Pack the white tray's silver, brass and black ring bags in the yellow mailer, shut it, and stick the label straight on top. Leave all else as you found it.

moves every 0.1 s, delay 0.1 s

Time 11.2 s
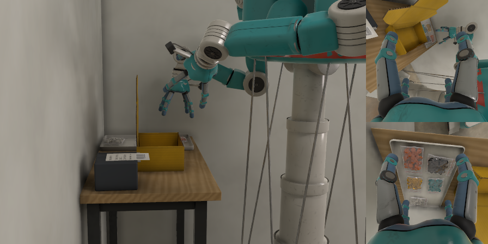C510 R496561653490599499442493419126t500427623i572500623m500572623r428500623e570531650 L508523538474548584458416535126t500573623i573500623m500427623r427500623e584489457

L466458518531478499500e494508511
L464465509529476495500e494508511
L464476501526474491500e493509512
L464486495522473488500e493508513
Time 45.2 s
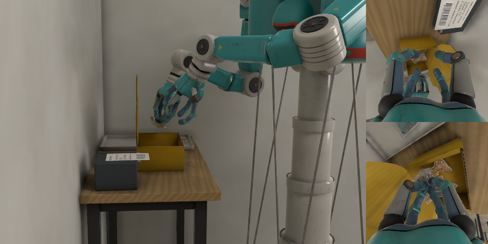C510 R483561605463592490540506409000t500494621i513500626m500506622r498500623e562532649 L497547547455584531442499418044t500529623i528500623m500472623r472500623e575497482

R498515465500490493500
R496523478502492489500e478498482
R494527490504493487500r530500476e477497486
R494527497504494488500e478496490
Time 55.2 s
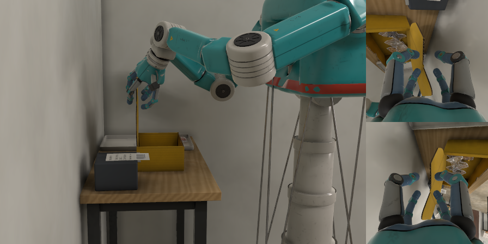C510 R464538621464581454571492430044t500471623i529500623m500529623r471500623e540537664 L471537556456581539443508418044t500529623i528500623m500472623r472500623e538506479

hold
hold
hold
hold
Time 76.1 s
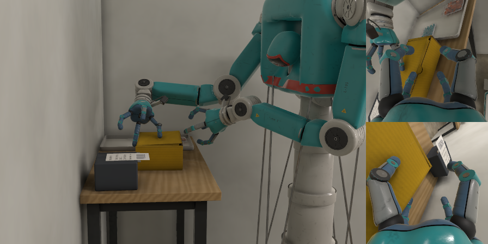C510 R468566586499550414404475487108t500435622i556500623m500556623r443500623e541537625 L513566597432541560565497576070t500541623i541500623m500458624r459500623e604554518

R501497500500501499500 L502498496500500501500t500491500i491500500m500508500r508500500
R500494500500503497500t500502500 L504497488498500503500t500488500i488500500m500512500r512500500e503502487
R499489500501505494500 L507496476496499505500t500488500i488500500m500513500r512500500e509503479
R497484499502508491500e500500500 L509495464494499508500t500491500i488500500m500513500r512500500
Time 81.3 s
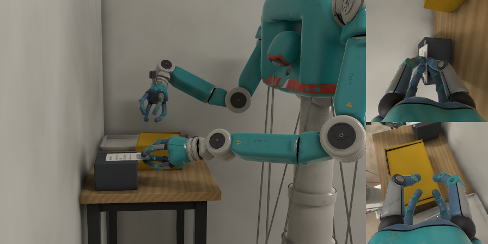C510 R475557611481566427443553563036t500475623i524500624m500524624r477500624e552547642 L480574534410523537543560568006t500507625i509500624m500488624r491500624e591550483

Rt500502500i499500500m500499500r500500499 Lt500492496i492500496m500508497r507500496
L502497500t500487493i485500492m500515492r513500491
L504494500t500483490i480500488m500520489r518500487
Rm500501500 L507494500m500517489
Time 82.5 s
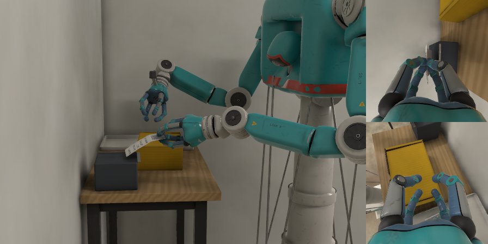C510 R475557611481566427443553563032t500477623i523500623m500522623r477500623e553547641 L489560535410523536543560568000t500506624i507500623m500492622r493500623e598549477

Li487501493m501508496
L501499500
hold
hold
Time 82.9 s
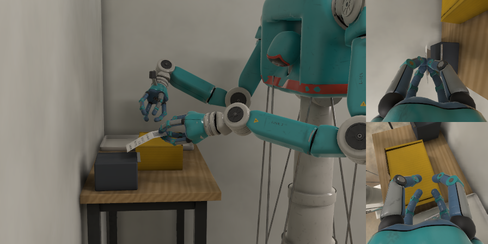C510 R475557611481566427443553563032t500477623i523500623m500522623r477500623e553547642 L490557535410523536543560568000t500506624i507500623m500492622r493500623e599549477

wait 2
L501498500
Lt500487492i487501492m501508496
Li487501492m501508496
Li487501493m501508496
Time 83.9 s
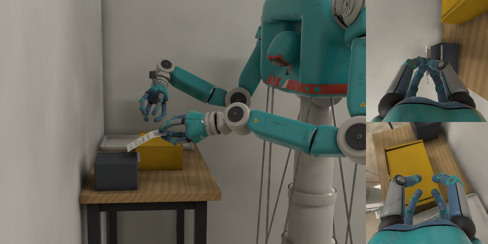C510 R475557611481566427443553563032t500477623i523500623m500522623r477500623e553547642 L491557536410523536543560568000t500506624i507500623m500492622r493500623e599549477

L504499536500503500500i487502492m502507496e494506522
L504499546500503500500i487502493m502507497e494508531
L505499551500503500500i487502493m502507497e494508536
L506499552500503500500t501486492i487502493m502507497e495507537
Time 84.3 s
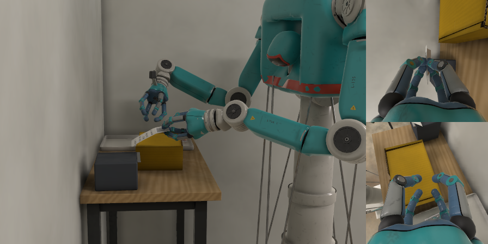C510 R475557611481566427443553563032t500477623i523500623m500522623r477500623e553547642 L492557553411523540545560566000t500505624i507500623m500492622r493500623e597552486

L506499552500504500500t501486492i487502493m502507497
L505499552500504500500i487502492m502507496
L505498552500504500500i487502492m502507496
L506499547500503500500t501486491i487502492m502507496
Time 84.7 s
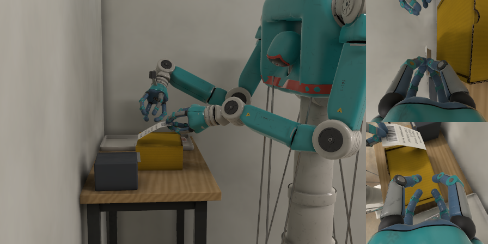C510 R475557611481566427443553563032t500477623i523500623m500522623r477500623e553547642 L494557572413523544549560564000t500505624i507500623m500492623r493500623e595554503

L505500539500503500500t501486491i487502492m502507496
L504503528t501486491i487502492m502507496
L502508515i487502493m502506497
R501500496 L501511505500500499500i487502493m502506497
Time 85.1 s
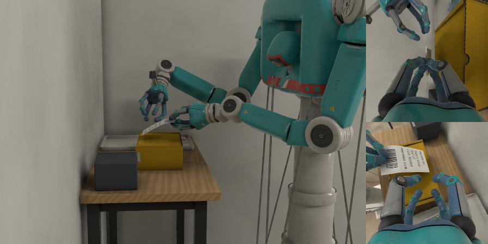C510 R475557611481566427443553563032t500477623i523500623m500522623r477500623e553547641 L496559590415523548551559562000t500505624i507500623m500492622r493500623e594553516

R500501489 L501510501500500498500i487502493m502506497e498499498
R500503479 L501509500500500494500i487502492m502507497e493499494
R499504469 L501508499500500490500i487502492m502507497
R499506463 L502507499500500486500i487502492m502507497
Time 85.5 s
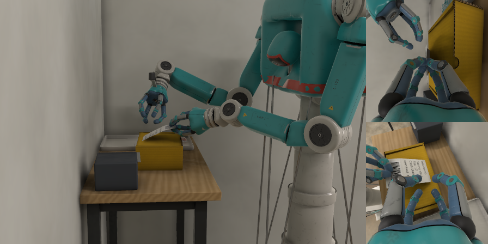C510 R475558606482566427443553563032t500477623i523500623m500522623r477500623e553547639 L496563591416527547553557562000t500505624i507500623m500492622r493500623e594553517

R499506462 L502506500499500483500i487502493m502507497
R502509470 L501506500499500483500i487502493m502506497
R505513483 L500505500500500484500i487502493m502506497
R507516494 L500504500500500486500i487502492m502506497
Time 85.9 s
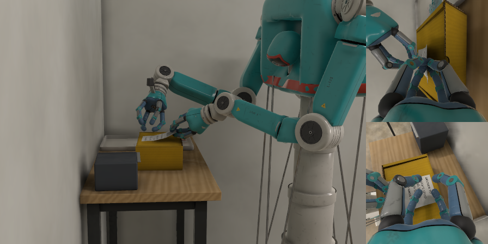C510 R475563591482566427443553563032t500477623i523500623m500522623r477500623e554547632 L497567591426547547566542562000t500505624i507500623m500492623r493500623e588552515

R506515498 L501502501500501489500i487502492m502506497
R504512500 L501500501500501494500t501486491i487502492m502506496
R502510500 L501500500500500497500i488502493m502506497
R502511501m500502501r498500501 Lt501485491i487502492m503507496r513500492
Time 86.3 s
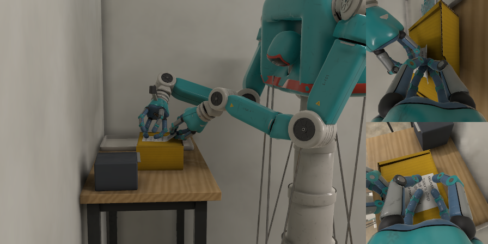C510 R477568590481566427443553562029t500477623i523500623m500520622r480500622e558548631 L497569591433557548572533562000t500505624i507500623m500492622r493500623e584550516

Rm500504502r496500502 Lt501484490i485502491m503509495r515500491
Rm500506502 L500498500t501483489i483502489m503511494r517500489
Rm500507502r493500503 Lt501482489i483502489m503512494
Rm500508503r492500504 Lt501482489i483502489m503511494
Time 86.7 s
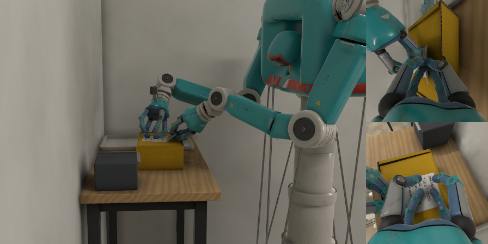C510 R477568590481566427443553563027t500477623i523500623m500518621r482500621e558548631 L497569591433557548572532562000t500505624i507500623m500492622r493500623e583550516

Rm500509503r491500504 L500498500t500491495i491501495m502506497r509500495
Rm500510503r490500504 L499497500t500501500i499500500m500499500r500500501
Rm500511504r489500504 L499495500t500502500i502500500m500498500r498500500
Rm500512504r488500504 L499494500t500503500i503500500m500497500r497500500
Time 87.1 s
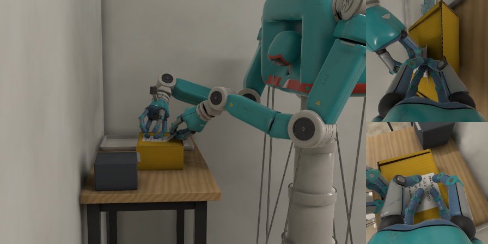C510 R477568590481566427442553562028t500477623i523500623m500518621r482500622e558548631 L497568591433557548572532562002t500506624i508500624m500491623r493500623e583550516

Rm500513504r487500504 L499494500500500501500t500504500i504500500m500496500r496500500
Rm500514504r486500504 L500493500t500510499i508500500m500492500r491500500
Rm500515504r485500504 Lt500518499i514500500m500487501r483500500
Rm500516504r484500504 Lt500519499i511500500m500490501r481500500
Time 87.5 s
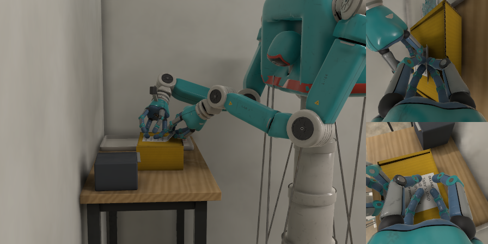C510 R477568590481566427443553562028t500477623i523500623m500518622r482500622e558548631 L496568591433557547571533562007t500508623i511500623m500488623r491500623e583550516

Lt500521500i507500500m500494500r479500501
Rm500517505r484500505 Lt500521502m500498500r478500503
Rr483500505 L501496500t500514503r479500503
Rm500518505 Lt500498502r486500502
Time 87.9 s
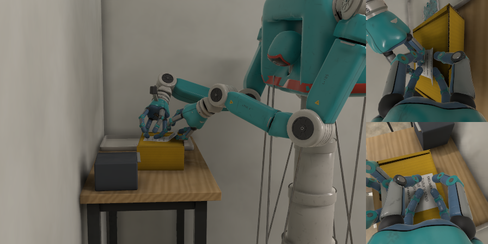C510 R477568590481565427442553562029t500477623i523500623m500519622r481500622e558548631 L497566592433556548572533562037t500529621i521500623m500479623r476500621e583550517

Rr482500505 Lt500492502
Rm500519505r481500505 Lt500492501
Lr493500502
Rm500520505r480500505 L498502496t500497498i494500498m500505498r498500500
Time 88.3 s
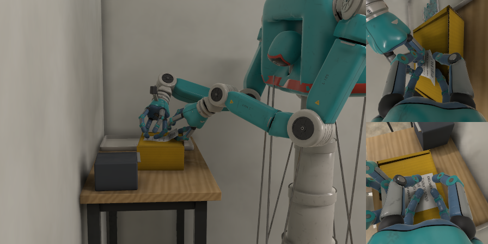C510 R477568590481565427442553562029t500477623i523500623m500520622r481500622e558548631 L497566592433556548572533562031t500523624i522500623m500478623r471500622e583550517

Rm500521505r479500505 L500502496t500493496i487500494m500513494r510500497
L502501498t500489495i484500492m500517492r518500494
Rm500522504r478500504 L503500500i488500494m500512494r516500495
Rm500523504r477500504 L503499501t500496499i496500498m500505498r509500498
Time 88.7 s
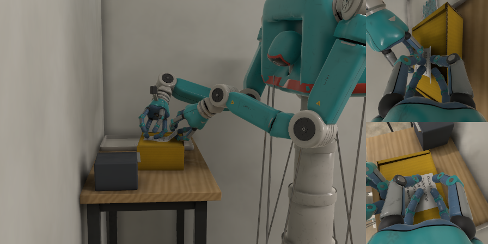C510 R477568590481565427442553562029t500477623i523500623m500520622r480500623e558548631 L498566591433557548571533562011t500515620i509500618m500491618r481500619e583550516

L503499500t500508504i514500506m500486506r495500505
Rm500524504r476500504 L503500500
Rm500524504 L503500500i512500505
Rm500525504r475500504 L503500500e501501497
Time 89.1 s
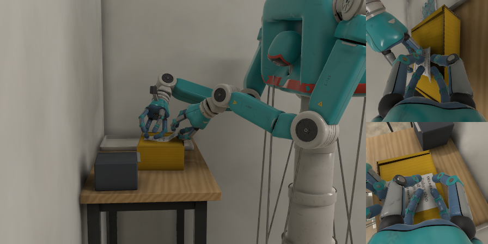C510 R477568589481565427442553562030t500477623i523500623m500520622r480500622e558548631 L499566591433557547571533562021t500518622i516500621m500484621r481500622e585551516

L504499500
Rm500525504 L504498500
Rm500525504r475500505 L505499501
Rm500525504r474500505 L504499501
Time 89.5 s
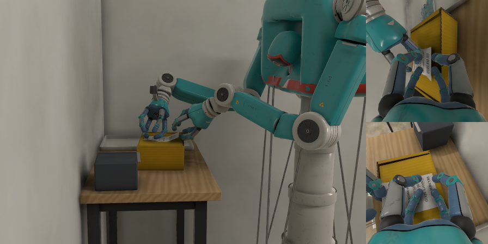C510 R477568589481565427442553562031t500477623i523500623m500521622r479500622e558548631 L501566591433557547571533562030t500521623i521500623m500479623r479500623e586551515

Rm500526504
hold
Rr474500504 L499500500
hold
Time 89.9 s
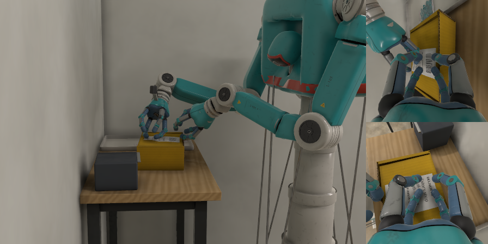C510 R477568589481565427442553562032t500477623i523500623m500522623r478500623e558548631 L502566591433557547571533562030t500521623i521500623m500478623r478500623e587551515

hold
Rr473500504
Rm500526504 L498500500
hold
L498500500
hold
Rr472500504
Lt500502500i502500500m500498500r498500500
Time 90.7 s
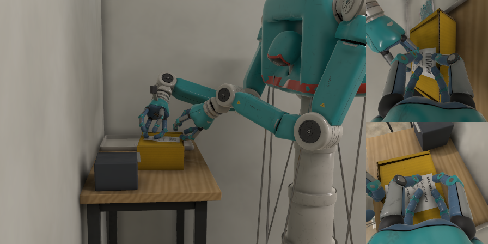C510 R477568589480565427442553562032t500477623i523500623m500522623r478500623e558548631 L502566591433557547571533562030t500521623i521500623m500478623r478500623e587551515

R503507502500501498500 L503499496t500505500i506500500m500495500r495500500
R506501503500502498500 L509497491t500505500i505500500
R514496504m500524504 L513495481
R523492505501502499500r479500502 L516492471
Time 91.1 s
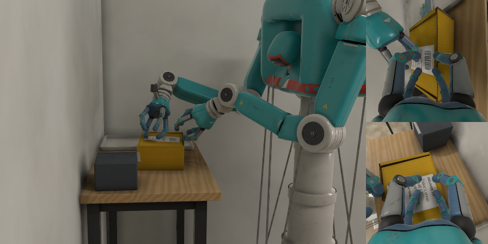C510 R478566590480565427443553563041t500477623i523500623m500531625r470500626e559548631 L504566588433557548571533562038t500526623i526500623m500475623r475500623e589552514

R527495504m500512502r486500501 L513489461e513503466
R526502502m500503500r495500500e524508507 L508487455e508500461
R519508501m500496500r506500500e518507511 L504488453e507498460
R511514501m500492499r511500499 L504488453e508496461
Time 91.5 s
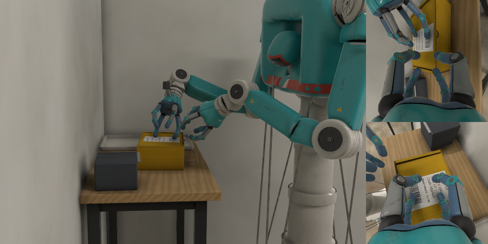C510 R488565591478566428444552564051t500477623i523500623m500541627r457500627e567551631 L509561571433557547571533562040t500526623i526500623m500474623r474500623e594553501

R506516500m500492498r511500498 L504487454e508494462
R502517500m500493498r510500498 L503489457e507493464
R500514500m500496499r507500499 L501491465
R501511501500500498500r503500500 L501494476
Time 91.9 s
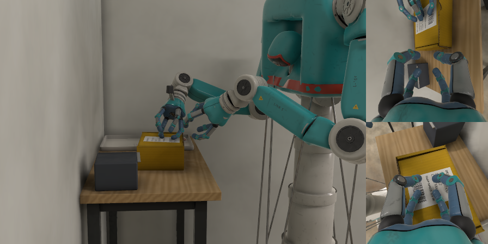C510 R490568591478565428444552564033t500477623i523500623m500524623r476500623e571552632 L511556552433557547571533562040t500526623i526500623m500474623r474500623e597551484

Rm500503502 L500496487
hold
R501507500
Rm500507503r496500502
Rt500499500i502500500m500509503r493500502
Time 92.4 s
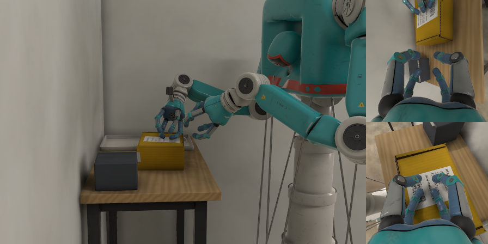C510 R490569591478565427444552564029t500477623i523500623m500519622r480500622e571552633 L511555547433557548571533562040t500526623i526500623m500474623r474500623e598550478

R501502500t500490500i510500500m500520503r483500502
R501495500t500486500i514500500m500527502r475500501
R501484504m500530501r473500501
R500473510501500499500m500527499r477500499
R500467520503500500500m500511499r495500500 L501499500
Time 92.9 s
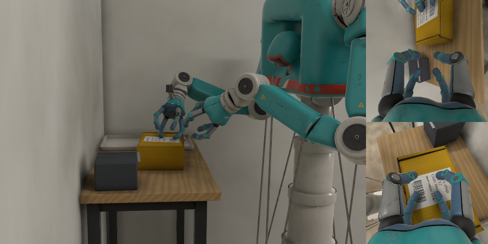C510 R490566591479566428445553564058t500465623i533500623m500537624r463500624e570552633 L511555547433557547571533562040t500526623i526500623m500474623r474500623e598550478

R500468529504500500500m500495500r505500500e485498519
R500471534505500500500m500489500r510500500e483498533
R499474532505500500500m500489500e483496541
R500480525504500500500e487495538
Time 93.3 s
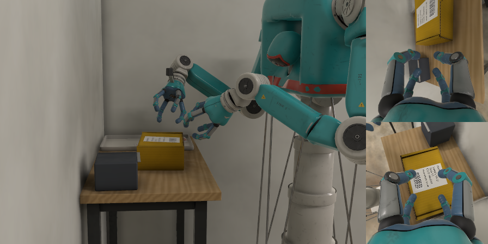C510 R490554601479569431445550567069t500463623i537500623m500546623r457500623e563551641 L511555547433557548571533562040t500526623i526500623m500474623r474500623e598550478

R500485517e491495531
R500492510501500500500e495497520
R500497504
hold
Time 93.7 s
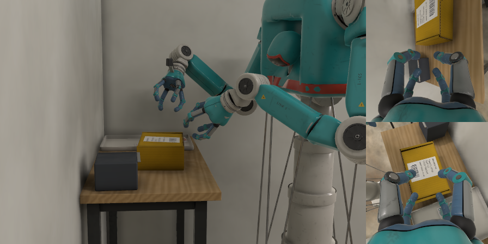C510 R489547611479573435445546569061t500463623i537500623m500537623r463500623e559550654 L511555547433557547571533562040t500526623i526500623m500474623r474500623e599549478

hold
R501499500
hold
hold
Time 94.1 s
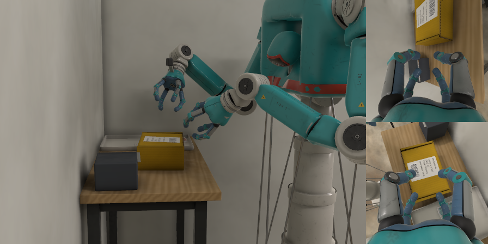C510 R489547611479573435445546569061t500463623i537500623m500537623r463500623e559550654 L511555547433557547571533562040t500526623i526500623m500474623r474500623e599550478

hold
hold
hold
hold
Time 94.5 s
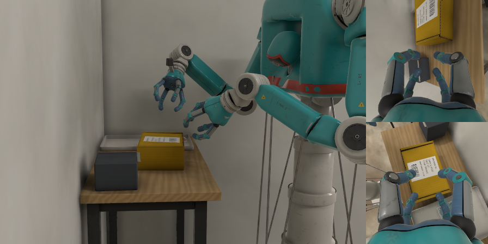C510 R489547611479573435445546569061t500463623i537500623m500537623r463500623e559550654 L511555547433557547571533562040t500526623i526500623m500474623r474500623e599550478

done
